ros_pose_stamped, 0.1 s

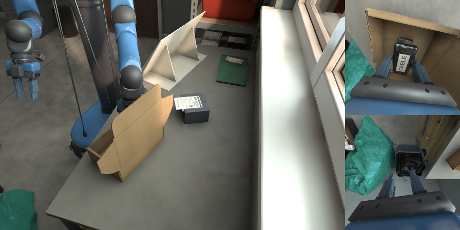R 531 -116 193, 41 -11 -90, 12 99 -7, 40. L 627 259 85, 15 -12 -98, 63 78 0, 54. Base. Camera 1210 379 738, -71 5 -71, 6 100 0
right_pose: {position: {x: 0.5310, y: -0.1161, z: 0.1933}, orientation: {x: 0.050, y: 0.974, z: -0.046, w: 0.215}}
right_gripper: {position: 0.0405}
left_pose: {position: {x: 0.6274, y: 0.2592, z: 0.0848}, orientation: {x: 0.330, y: 0.939, z: -0.032, w: 0.089}}
left_gripper: {position: 0.0544}
base: {forward: 0.0000, left: 0.0000, turn_left: 0.000}

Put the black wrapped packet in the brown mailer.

right_pose: {position: {x: 0.5306, y: -0.1160, z: 0.1935}, orientation: {x: 0.050, y: 0.974, z: -0.046, w: 0.215}}
left_pose: {position: {x: 0.6285, y: 0.2592, z: 0.0544}, orientation: {x: 0.330, y: 0.939, z: -0.031, w: 0.093}}
left_gripper: {position: 0.0514}
base: {forward: 0.0000, left: 0.0001, turn_left: 0.000}
